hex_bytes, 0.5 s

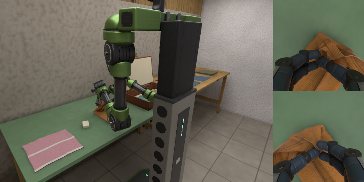R -207 569 1279, -24 94 24, 96 19 22, 0, tips 0 -6 142, 12 5 144, -12 7 144. L -288 571 1201, -25 94 22, 22 -17 96, 0, tips 0 6 141, 12 -5 144, -12 -5 144. Base. Camera 665, 1 35 94, 100 -2 0

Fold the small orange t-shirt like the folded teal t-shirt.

667900742864897772FFF80080080080080080080080080067A6F674479D89C891FFE800800800800800800800800800800800800
